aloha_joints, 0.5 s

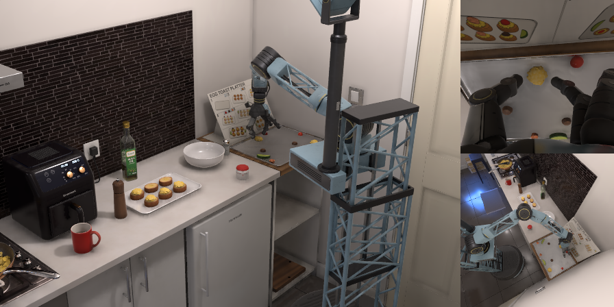R joints -21 67 -42 76 49 55 46, 870 -39 47, 1 0 -100, 22 -98 1, 56, tips 0 -41 176, 30 122 159, 0 38 178, -30 124 157. Torso joints 655. Camera -1778 1578 1354, 80 -43 -42, -48 -88 0
[-0.364, 1.172, -0.742, 1.319, 0.852, 0.965, 0.802, 0.37, 0.000, -0.041, 0.176, 0.030, 0.122, 0.159, 0.000, 0.038, 0.178, -0.030, 0.124, 0.157, 0.655]

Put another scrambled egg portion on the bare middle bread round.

[-0.360, 1.186, -0.731, 1.317, 0.857, 0.952, 0.800, 0.37, 0.000, -0.042, 0.176, 0.030, 0.125, 0.156, 0.000, 0.038, 0.178, -0.030, 0.124, 0.158, 0.655]
